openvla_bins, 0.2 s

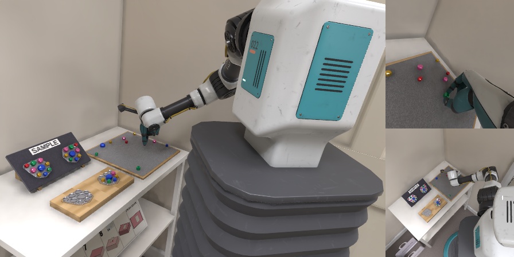R -209 56 1225, -15 91 38, 12 -37 92, 2, tips 15 35 124, 16 61 125, 6 44 64, -10 42 56, -22 41 51. Base. Camera 591, 15 -91 -38

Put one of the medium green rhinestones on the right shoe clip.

122 126 105 127 131 129 0 128 128 128 128 128 128 128 129 128 127 129 128 128 128 128 128 128 128
